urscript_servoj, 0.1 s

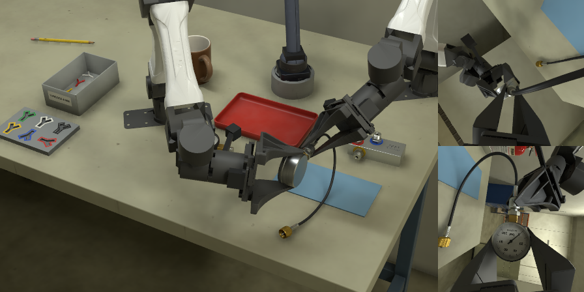R joints 4 22 117 -25 19 50, 448 -99 140, 23 96 -13, -26 19 95, 62. L joints 36 10 119 -16 67 37, 398 -58 138, 45 -82 -36, 47 56 -68, 19. Camera 1406 -337 969, -78 9 -62, 13 99 -3
servoj([0.0729, 0.3769, 2.0437, -0.4298, 0.3349, 0.8729]) # right
rq_move(46) # right
servoj([0.6258, 0.1815, 2.0738, -0.2822, 1.1637, 0.6491]) # left
rq_move(190) # left

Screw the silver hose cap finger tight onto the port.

servoj([0.0726, 0.3769, 2.0437, -0.4298, 0.3348, 0.8749]) # right
rq_move(62) # right
servoj([0.7586, 0.1454, 1.9679, -0.0423, 1.4931, 0.3220]) # left
rq_move(207) # left
